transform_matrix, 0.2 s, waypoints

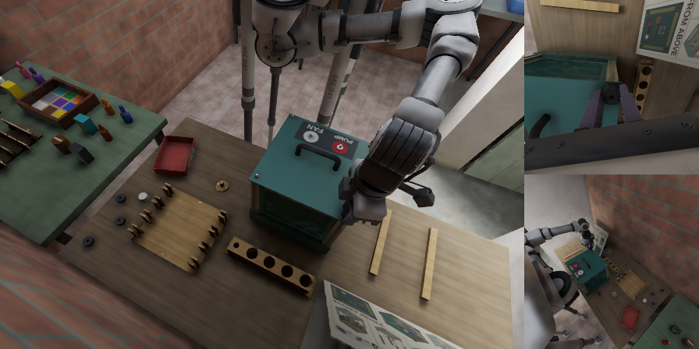R 549 316 251, 0 0 -100, 95 30 0, 25. Base. Camera 842 236 748, -50 -22 -84, -44 90 3
matrix: -0.303 0.953 0.001 0.549 0.953 0.303 -0.003 0.316 -0.003 0.000 -1.000 0.251; gripper: 0.025
base: 0.000 0.000 0.000

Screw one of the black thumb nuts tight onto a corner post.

matrix: 0.223 0.975 -0.001 0.549 0.975 -0.223 -0.003 0.316 -0.003 0.000 -1.000 0.251; gripper: 0.020
